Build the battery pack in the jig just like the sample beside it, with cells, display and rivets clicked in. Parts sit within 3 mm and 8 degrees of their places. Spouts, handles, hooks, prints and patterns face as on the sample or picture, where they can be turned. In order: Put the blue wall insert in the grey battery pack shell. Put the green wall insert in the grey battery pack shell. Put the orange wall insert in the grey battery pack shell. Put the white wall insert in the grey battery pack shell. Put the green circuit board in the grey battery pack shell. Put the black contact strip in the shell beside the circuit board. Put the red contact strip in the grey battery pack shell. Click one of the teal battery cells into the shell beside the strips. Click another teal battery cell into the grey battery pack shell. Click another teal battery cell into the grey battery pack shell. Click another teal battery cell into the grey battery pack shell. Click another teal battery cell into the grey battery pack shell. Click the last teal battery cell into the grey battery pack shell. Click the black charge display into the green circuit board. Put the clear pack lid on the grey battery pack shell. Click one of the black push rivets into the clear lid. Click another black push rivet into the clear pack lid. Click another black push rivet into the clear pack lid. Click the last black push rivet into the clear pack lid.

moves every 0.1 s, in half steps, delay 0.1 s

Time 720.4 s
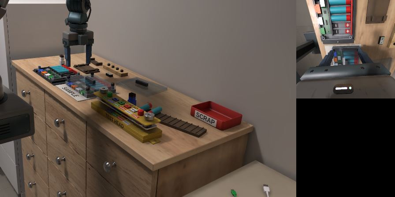C521 R443591561500600501574499567079e420471502

R587500414499494499500
R587500417500494500500
R587500414500492500500
R587500414500492500500
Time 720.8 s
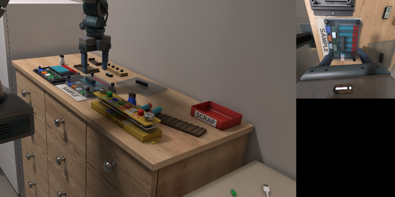C521 R462591543501600501571499570079e427469492

R587502414500494500500
R587504417499494499500e532506467
R586506416499492499500e534510468
R586508416500492500500e539514465
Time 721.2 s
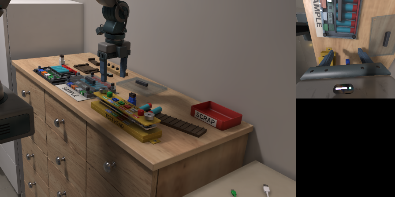C521 R480591524501600501567499574079e434470483

R588510413500494500500e543520463
R589512415499494499500e545524462
R582514423499494499500e545526462
R574512429500494500500e542526465
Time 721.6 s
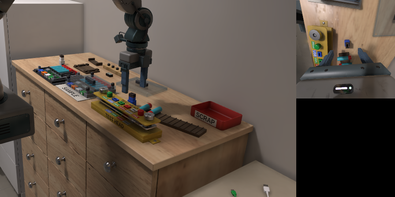C521 R499593505500600500563500577079e443474474

R560510441500496500500
R546510455500496500500
R527506473
R515504486
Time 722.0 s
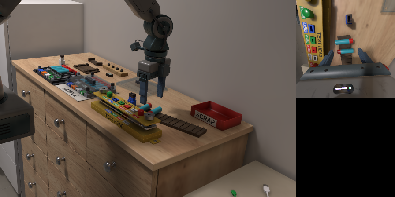C521 R513596491500600500560500580079e451479468

hold
R501500499
hold
hold
hold
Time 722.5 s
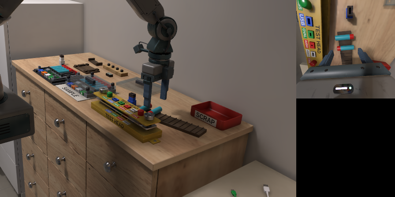C521 R514596489500600500560500580079e452480467

R500508500
R500516500
R500526500
R499530501
R499524501
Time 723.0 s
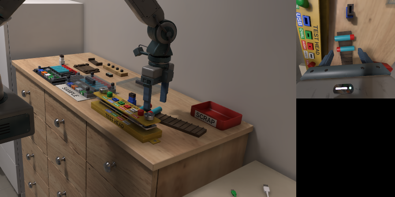C521 R514600489500600500560500580079e454481467

R500514500
hold
R500500500501498499460
R500500500501498499460
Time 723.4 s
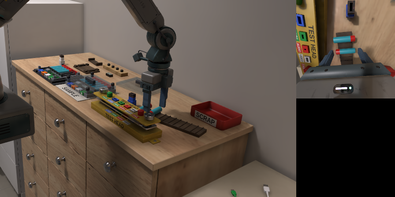C521 R514603490500600500560500580079e456483467

R499500499500500500460
R500500500499500501490
R500498500500500500490
R500490500500500500490
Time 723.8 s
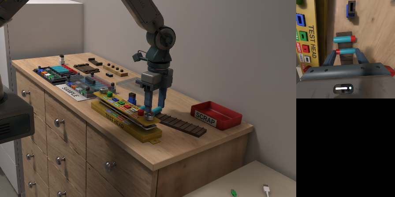C521 R514603490500600500559500580063e455483467

R499476501
R496458504500504500500
R489446509500512500500
R473456524500528500500
